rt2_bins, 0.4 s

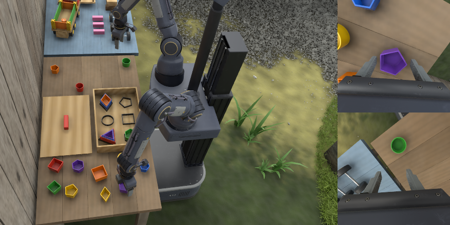R 299 -438 131, 0 0 -100, 48 88 0, 59. L 352 408 33, 0 0 -100, -28 96 0, 81. Base. Camera 482 1043 1439, -23 -58 -79, -97 19 14

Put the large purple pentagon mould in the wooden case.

0 128 128 128 128 128 128 118 128 128 128 128 128 128 123 128 128 128
